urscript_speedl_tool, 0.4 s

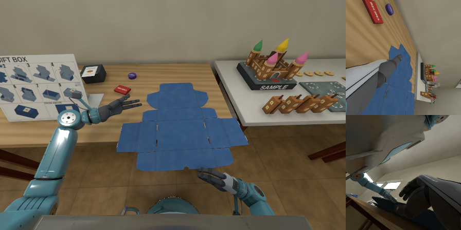R 110 505 100, -92 21 34, -20 -98 7, 24, tips 15 27 124, 21 67 125, 4 67 125. L -166 364 341, 98 -21 -2, -15 -61 -78, 28, tips 56 -104 74, 26 -141 100, 5 -153 102. Base. Head 0 52. Camera 1301, 0 78 62, 100 0 0

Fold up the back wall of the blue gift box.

speedl(in_tool([0.001, 0.000, 0.001, 0.00, 0.00, 0.00]), a=5) # right
rq_move(190) # right
set_thumb([0.000, 0.000, 0.000]) # right
set_index([0.000, 0.000, 0.000]) # right
set_middle([0.000, 0.000, 0.000]) # right
speedl(in_tool([0.062, -0.052, -0.076, -0.08, 0.69, -0.84]), a=5) # left
rq_move(181) # left
set_thumb([0.000, 0.000, 0.000]) # left
set_index([0.000, 0.000, 0.000]) # left
set_middle([0.000, 0.000, 0.000]) # left
set_base([0.000, 0.000, 0.000])
set_head([0.00, 0.00])
